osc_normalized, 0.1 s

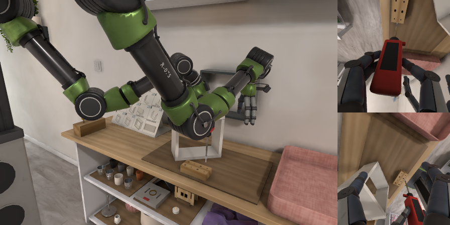R 642 -356 1046, 0 0 -100, -85 -53 0, 118, tips 0 -68 145, 12 67 147, -12 67 146. L 520 -256 1048, -5 -46 -89, 100 0 -6, 35, tips 0 21 142, 12 -31 147, -12 -30 147. Base. Camera -209 -552 1314, 79 53 -30, 56 -83 1

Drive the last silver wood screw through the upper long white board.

[0.000, 0.000, 0.000, 0.000, 0.000, 0.000, -0.49, 0.000, 0.016, 0.001, 0.000, -0.016, 0.000, 0.000, -0.016, 0.000, 0.047, 0.013, 0.084, 0.010, 0.000, 0.058, 0.69, 0.000, 0.000, 0.000, 0.000, 0.000, 0.000, 0.000, 0.000, 0.000, 0.000, 0.000, 0.000]
